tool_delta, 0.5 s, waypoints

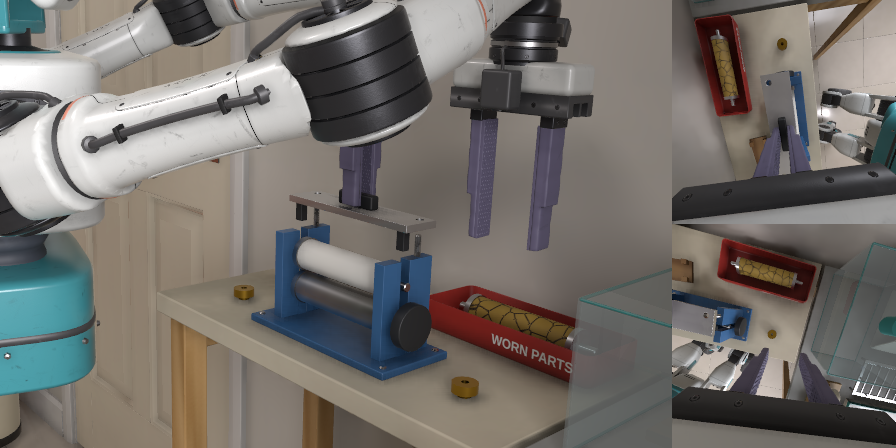R 178 189 805, 0 100 0, 73 0 -69, 56. L 35 196 1006, 0 100 0, -75 0 -66, 13. Base. Camera 1201, 1 23 97, 100 -3 0

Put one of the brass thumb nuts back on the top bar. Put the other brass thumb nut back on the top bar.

R500500500 L500501532500500500487 B500500500
